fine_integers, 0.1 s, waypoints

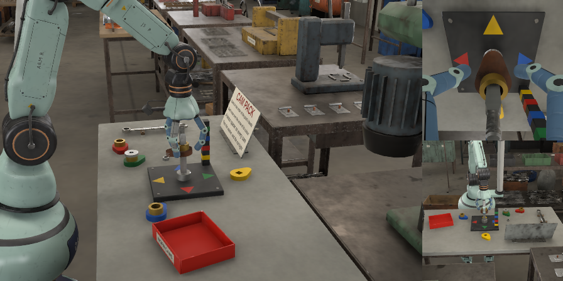R 342 74 113, 1 0 -100, 48 87 0, 66, tips 0 -41 147, 35 20 147, -35 20 147. Base. Camera 186 -1155 640, 17 91 -38, 98 -19 0
34161,7399,11319,7851,30354,-35,6568,0,-4138,14669,3539,2025,14657,-3505,2004,14671,0,0,0

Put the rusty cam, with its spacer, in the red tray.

34164,7410,10710,7845,30336,-18,6605,0,-4137,14674,3576,2035,14663,-3541,2011,14677,33,16,-5
